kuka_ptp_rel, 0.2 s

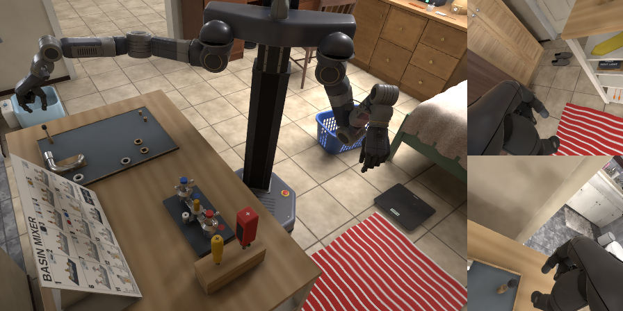R joints 90 91 -77 38 75 -62 8, 330 -826 998, 0 0 -100, 51 -86 0, 17, tips 15 25 125, 15 69 125, 6 44 74, -10 40 66, -21 39 59. L joints 80 32 -38 130 47 -113 -5, 346 349 956, 0 0 -100, -100 0 0, 18, tips 15 -24 125, 15 -69 125, 6 -44 74, -10 -40 66, -22 -39 59. Torso joints 539. Base. Camera 1145 0 1693, -71 -8 -70, -16 99 4

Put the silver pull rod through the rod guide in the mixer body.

R: PTP_REL {A1 -0.06, A2 -0.38, A3 -0.17, A4 0.40, A5 -0.35, A6 0.29, A7 0.52}
R: GRIP(16.5)
L: GRIP(17.5)
